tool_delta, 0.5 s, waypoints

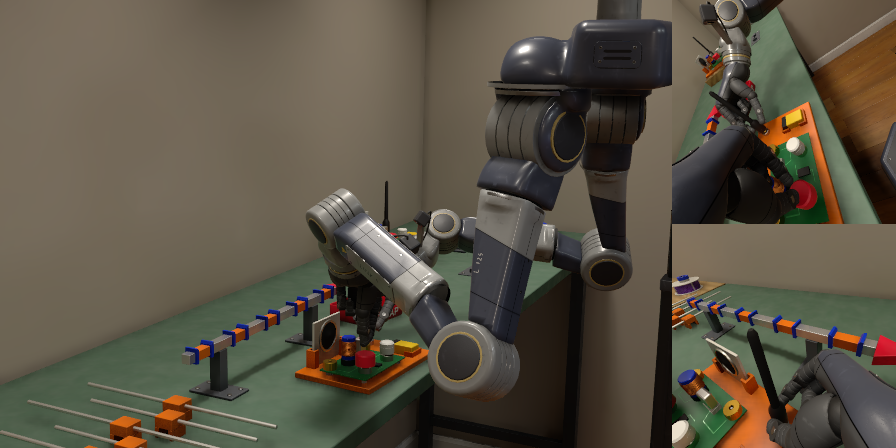R 61 484 1591, -13 72 -68, -98 1 20, 6, tips 16 31 124, 16 59 125, 7 45 62, -10 43 56, -22 42 51. L 51 452 1417, 0 100 0, -30 0 -95, 0, tips 15 -37 125, 16 -56 125, 6 -43 74, -10 -41 66, -21 -39 59. Base. Camera 533, 0 19 98, 100 -1 0

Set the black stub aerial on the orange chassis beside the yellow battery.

R497500503500500500494t500502500i500498500m500500500r500500500l500500500 L500500500500500500501t500500500i500499501m500500500r500500499l500500500 B500500500
